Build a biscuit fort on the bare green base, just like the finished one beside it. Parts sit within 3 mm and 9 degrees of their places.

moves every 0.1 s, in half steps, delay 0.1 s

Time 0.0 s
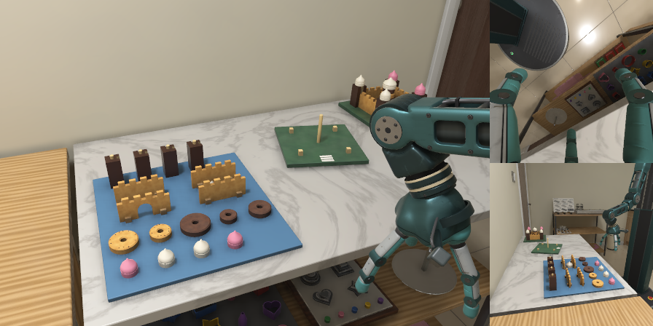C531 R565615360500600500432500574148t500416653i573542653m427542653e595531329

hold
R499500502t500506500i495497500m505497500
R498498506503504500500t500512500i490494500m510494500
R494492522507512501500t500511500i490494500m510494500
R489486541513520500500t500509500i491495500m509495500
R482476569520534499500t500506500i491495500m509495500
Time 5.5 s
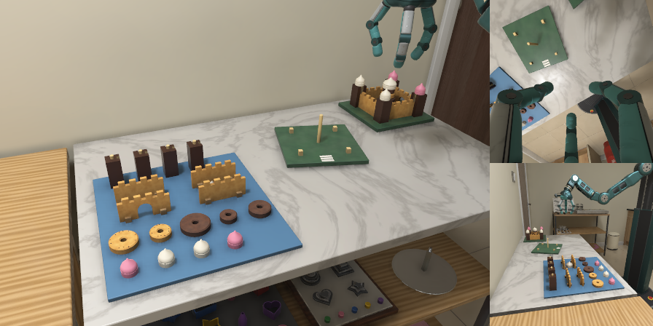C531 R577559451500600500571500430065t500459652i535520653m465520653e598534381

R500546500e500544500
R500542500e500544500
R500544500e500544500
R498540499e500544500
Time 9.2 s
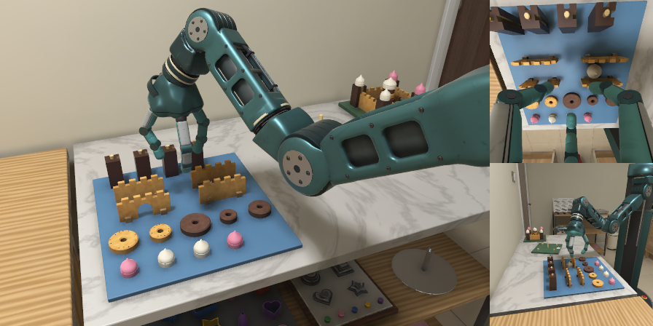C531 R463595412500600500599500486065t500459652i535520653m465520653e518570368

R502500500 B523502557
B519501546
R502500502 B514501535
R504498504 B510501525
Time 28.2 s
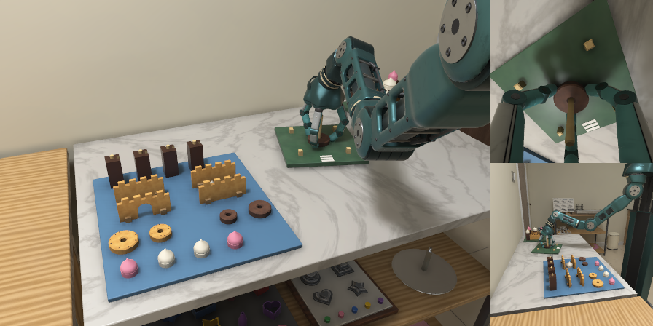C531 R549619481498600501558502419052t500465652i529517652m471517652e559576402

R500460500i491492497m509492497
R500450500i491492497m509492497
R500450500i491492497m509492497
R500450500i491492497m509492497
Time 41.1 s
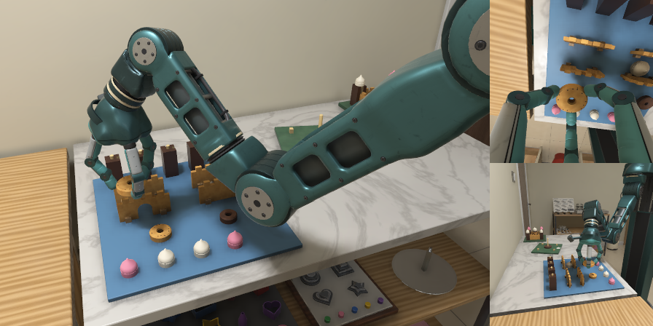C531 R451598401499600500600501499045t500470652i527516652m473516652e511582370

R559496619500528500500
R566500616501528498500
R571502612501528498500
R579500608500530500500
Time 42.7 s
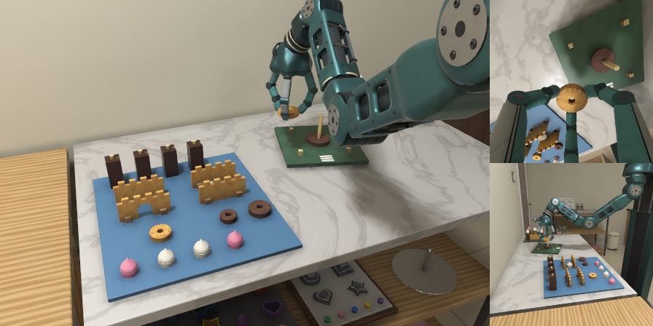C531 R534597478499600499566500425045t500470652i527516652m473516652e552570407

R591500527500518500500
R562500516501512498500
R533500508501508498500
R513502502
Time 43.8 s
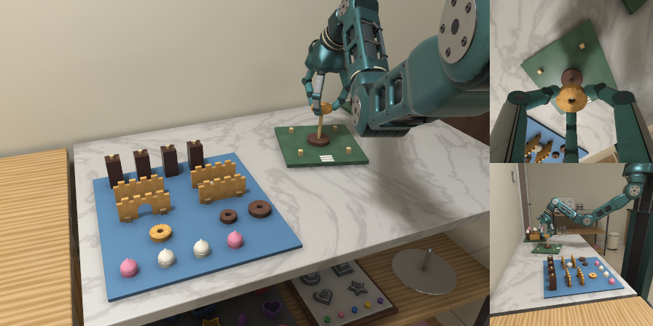C531 R548598482499600500558500418045t500470652i527516652m473516652e559568408

R500512500
R501520498m510493496
R500522500m510493496
R500522500m510493496
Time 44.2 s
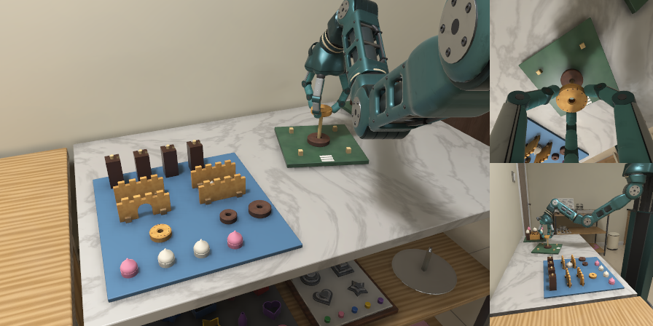C531 R548600482500600500558500418045t500470652i527516652m473516652e559570407

R500530500m510493496
R500538500m510493496
R498542499m510493496
R500538500m510493496
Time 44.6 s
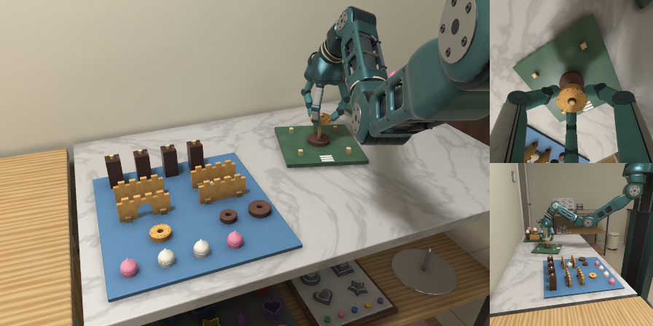C531 R548607482499600499558500418045t500470652i527516652m473516652e559572405

R500534500m510493496
R500530500m510493496
R500524500m510493496
R500518500m510493496
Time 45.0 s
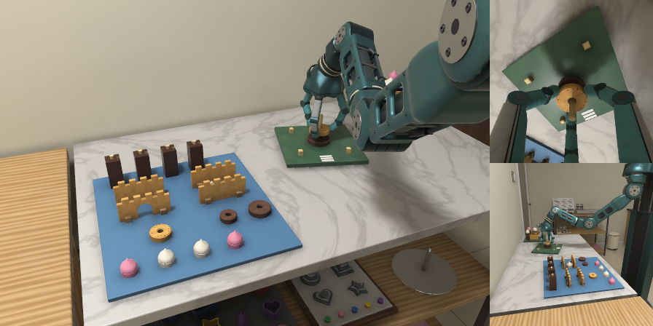C531 R548614482499600499558500418045t500470652i527516652m473516652e559574404

R500512500m510493496
R500508500m510493496
Rm510493496
R500502500m510493496
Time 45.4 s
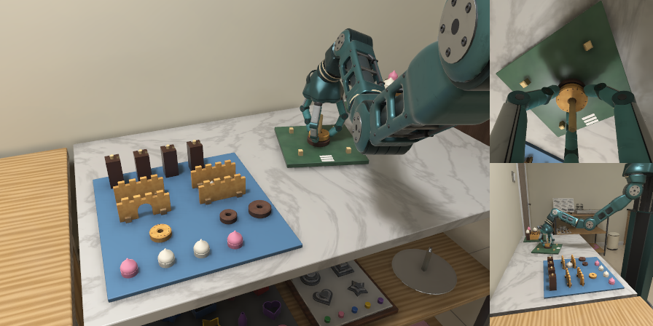C531 R548616482499600500558500418045t500470652i527516652m473516652e559574404

Rm510492496
Rm510492496
Rt500506498i493496498m507494497
Rt500502499i498499499m503498499
Rt500499500i501500500m499500500
Rt500499500i501501500m499501500
Rt500498500i501501500m498501500
Rt500498500i502501500m498501500
Rt500494500i504503500m496502500
hold
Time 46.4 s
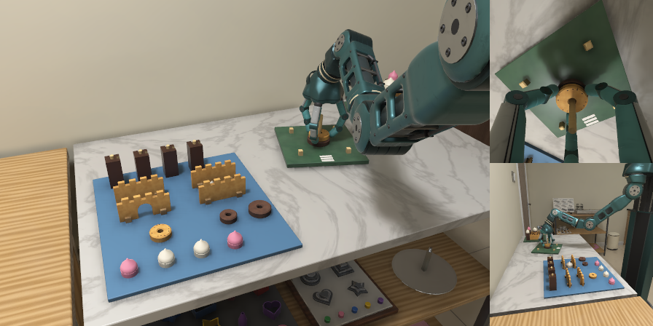C531 R548616482499600500558500418051t500467652i530517652m470517652e559574403

Rt500496500
hold
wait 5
R498494499
R498486499
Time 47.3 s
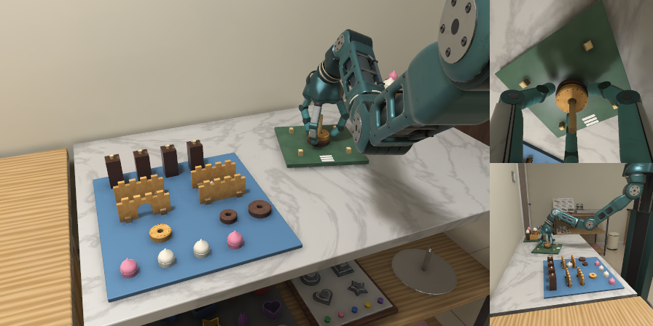C531 R548616482499600500558500418059t500462652i533519652m467519652e559574404

R500466500
R500446500
R499430502
R498428499
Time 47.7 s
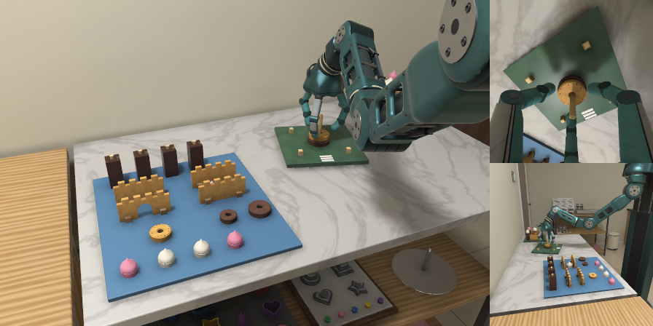C531 R548610482499600500558500418059t500462652i533519652m467519652e559573405

R493442495
R483462486498496499500
R462482467498492499500
R443494446500488500500
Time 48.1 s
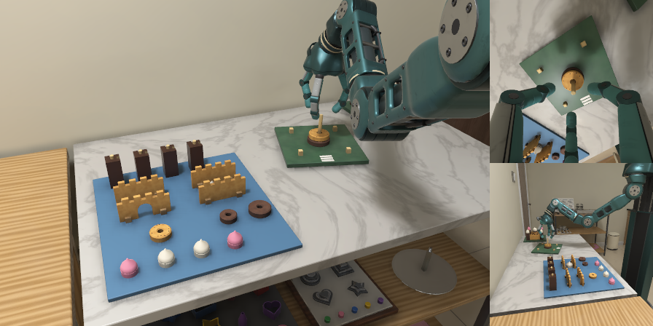C531 R547598481500600500558500419059t500462652i533519652m467519652e558570407

R423500422500486500500
R412500405500482500500
R410500391498480499500
R417502384497478501500
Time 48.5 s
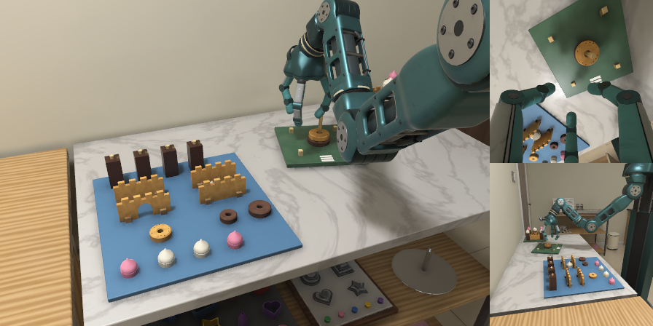C531 R530597464500600501568500426059t500462652i533519652m467519652e549581397

R427502381497478501500
R435502380497478501500
R443506378498478499500
R452514379497480501500
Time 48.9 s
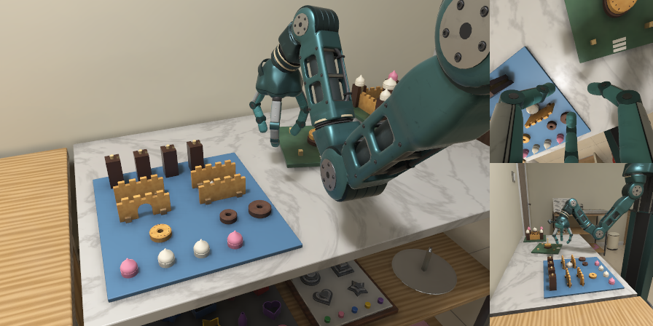C531 R516598439500600500578500437059t500462652i533519652m467519652e543589384

R463532385497480501500
R474548397497482501500
R484556418500486500500
R490554444500490500500
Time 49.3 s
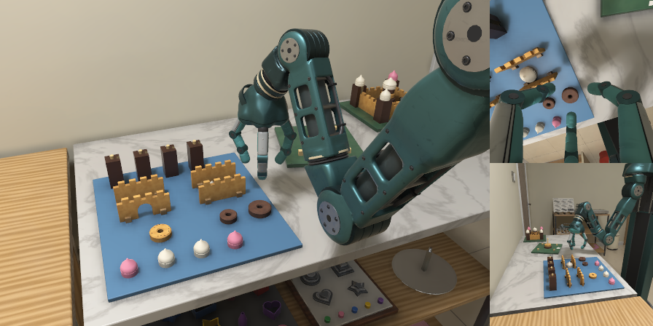C531 R509603419500600500585500447059t500462652i533519652m467519652e543596371

R494540469
R499524487
hold
R500502500
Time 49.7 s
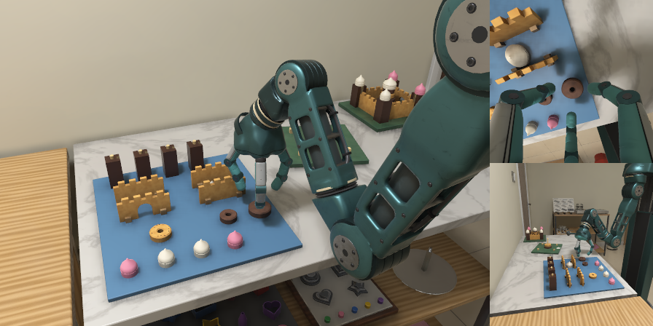C531 R508612411501600500587500451059t500462652i533519652m467519652e546600361

hold
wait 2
R502504501499498502500
R503512499t500504499i495497499m505497499
R503520499t500502500i499499500m502499500
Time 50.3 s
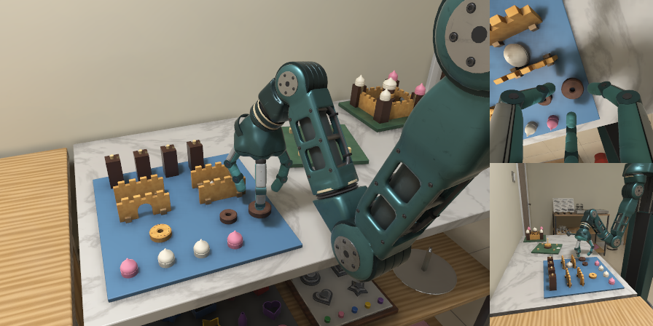C531 R508612411500600500588500452059t500462652i533519652m467519652e547600361

R501526498i499499500m502499500
R501526498t500505499i495497499m505497499
R500524500t500501500i499500500m501499500
R500520500t500504499i495497499m505497499
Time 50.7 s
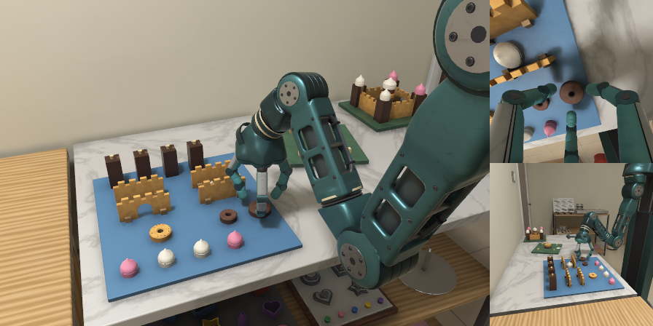C531 R508617411500600499588500452050t500466652i529517651m472516652e549601357

R500516500t500498501i502501501m497502501
R500512500
R500508500
hold
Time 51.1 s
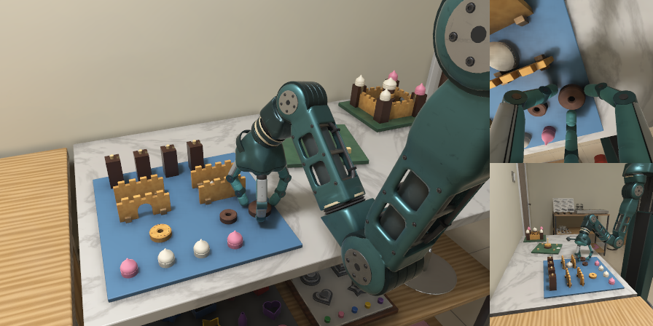C531 R508620411500600499588500452052t500465652i530517652m470517652e550602356

hold
hold
Rt500505500i496498500m504498500
hold
Rt500505500m504498500
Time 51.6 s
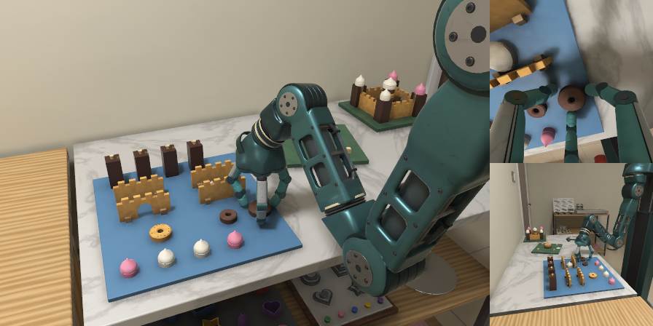C531 R508621411500600500588500452047t500469653i528516652m472516652e550602356

Rt500505500i496498500m504498500
Rt500505500i496498500m504498500
Rt500501500i499500500m504498500
Rt500503499i497498499m504498499
Rt500506497i492496497m508495497
Rt500510496i488493495m511494495
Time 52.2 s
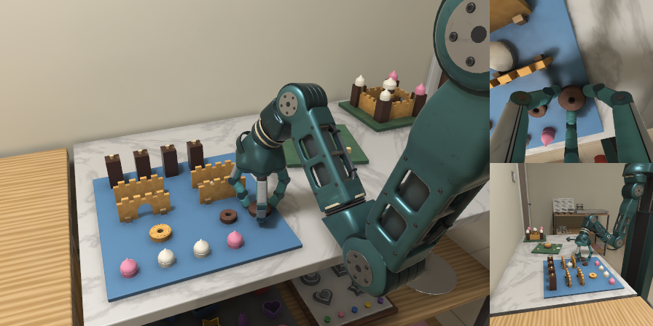C531 R508621411500600500588500452042t500472653i526515653m474515653e550602356

Ri489494496
R500498500t500508497
R500494500
R500480500
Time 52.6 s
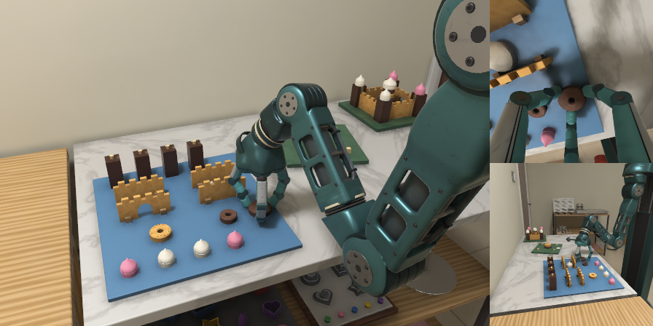C531 R508621411500600499588500452039t500473652i525514652m475514652e550602356

R500460500
R500440507
R502424518500502500500
R504420537500508500500
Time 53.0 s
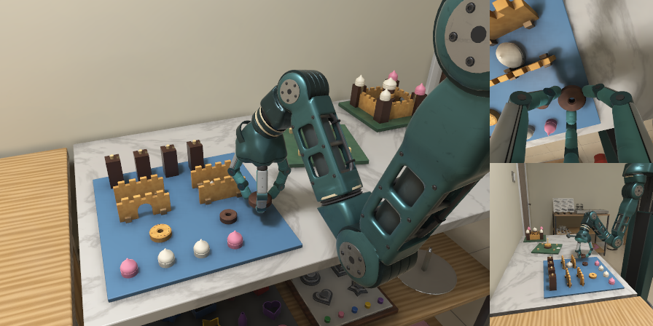C531 R508613411500600500588500452039t500473652i525514652m475514652e547600360

R508428559500512500500
R516446582500518500500
R527466599500520500500
R537484608498524499500
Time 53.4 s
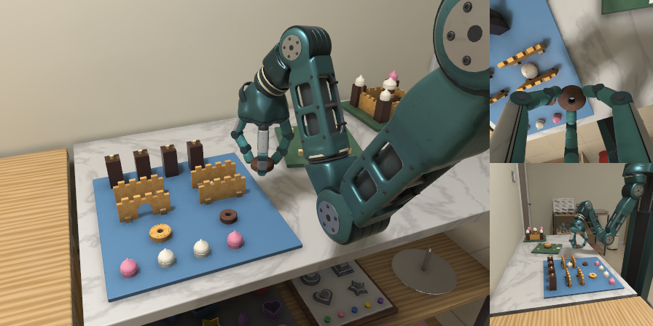C531 R511598425499600500582500443039t500473652i525514652m475514652e542592379

R545494614500524500500
R552498614501524498500
R560500614503524499500
R570500614503524499500
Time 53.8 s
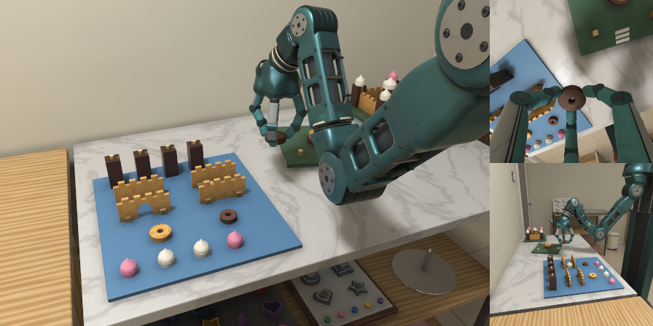C531 R520597448500600499572499431039t500473652i525514652m475514652e546584392

R578500612503524499500
R582500606503524499500
R585502595503522499500
R578502581503518499500
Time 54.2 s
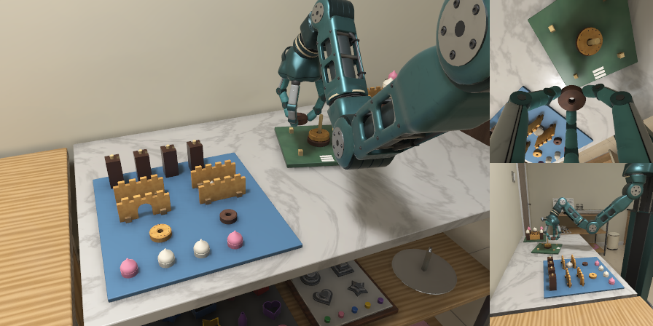C531 R536597470500600499559499419039t500473652i525514652m475514652e553575403

R564500562503516499500
R543500540503510499500
R524502521
R509502508501502498500
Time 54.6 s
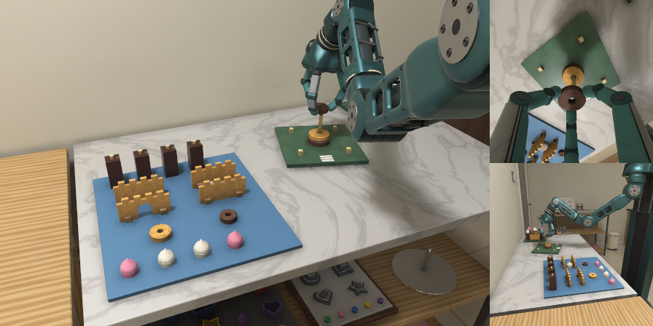C531 R548597481500600499551500414039t500473652i525514652m475514652e558569408

hold
R500500500
R500502500502500501500
hold
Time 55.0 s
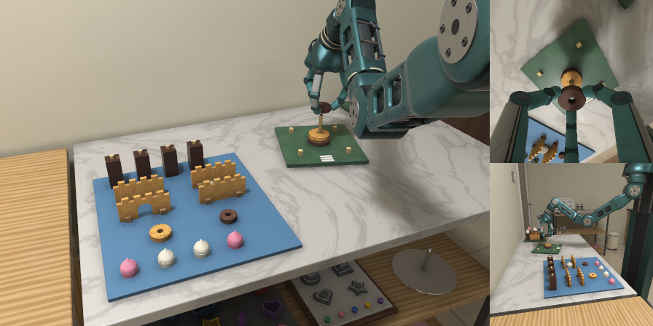C531 R548597482500600500551500414039t500473652i525514652m475514652e558569408

R500500500
hold
hold
R500502500498500499500
R500504500
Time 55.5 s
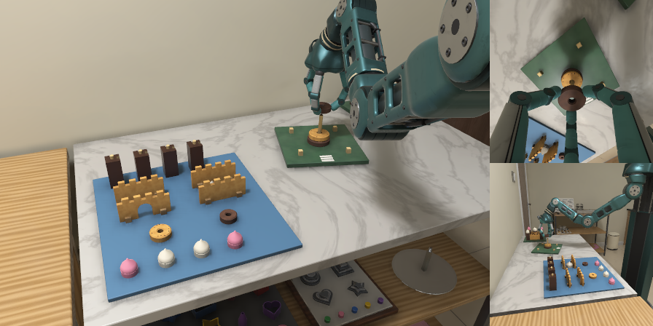C531 R548597482500600500551500414039t500473652i525514652m475514652e558569408

R500512500
R500518500
R498520499
R500520500
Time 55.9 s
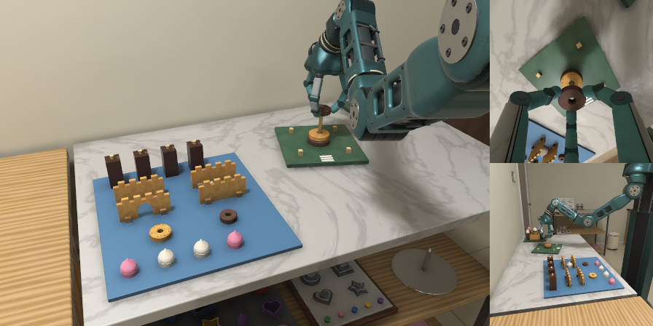C531 R548600482500600500551500414039t500473652i525514652m475514652e558570407

R500524500
R500528500
R500530500
R500530500
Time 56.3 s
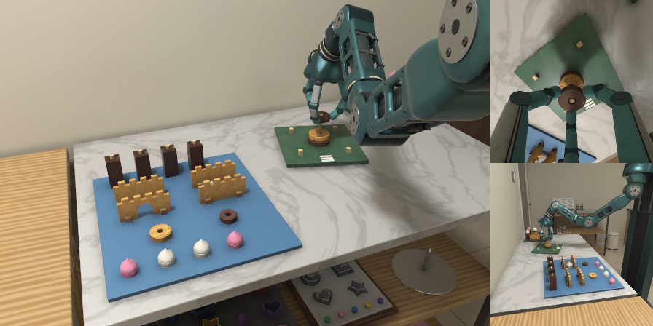C531 R548604482500600499551499414039t500473652i525514652m475514652e558572406

R500528500
R498526499
R498520499
R500516500500500500500
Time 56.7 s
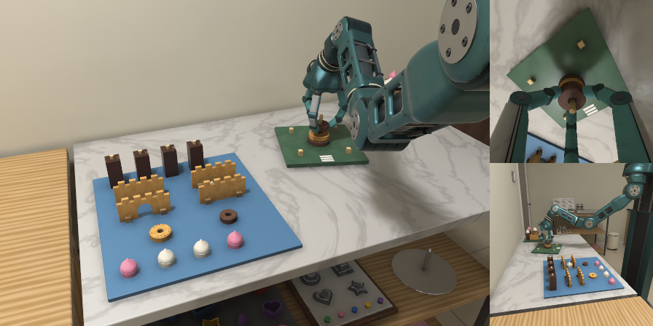C531 R548611482500600499551499414039t500473652i525514652m475514652e558574404

R500512500
R500508500
hold
R500502500
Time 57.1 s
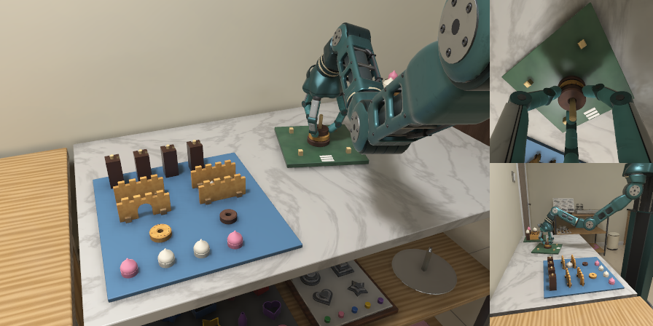C531 R548613482500600499551499414039t500473652i525514652m475514652e558574404

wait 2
Rt500504499i495496498m505498498
Rt500501500i499500500m500500501
Rt500499500i501500500m499500500
Rt500498500i501501500m499501500
Rt500498500i502501500m498501500
Rt500497500i502501500m498501500
Rt500495500i504502500m496502500
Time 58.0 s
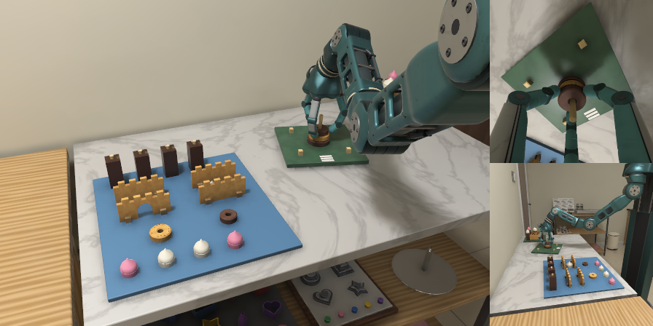C531 R548613482500600499551499414045t500470652i527516652m473516652e558574404

Rt500495500
hold
hold
hold
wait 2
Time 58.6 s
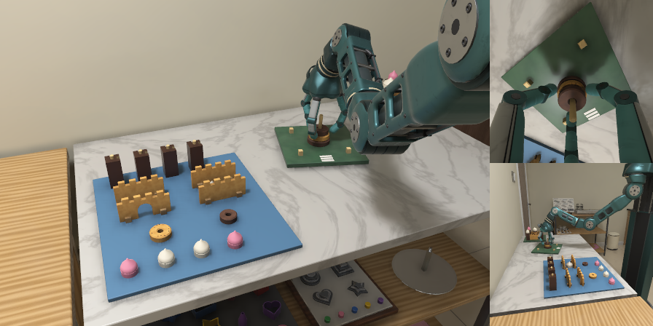C531 R548613482500600499551499414054t500465652i531518652m470518652e558574404

hold
R500496500
R500492500
R500476500
R500456500
R500442500
